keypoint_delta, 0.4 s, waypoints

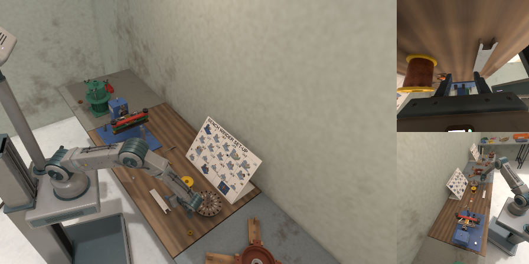R -38 1152 746, -46 68 57, -77 0 -63, 50. Base. Camera 2033, 6 68 73, 100 -9 0

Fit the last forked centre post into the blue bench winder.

R499499500501501500501502500 B452500499
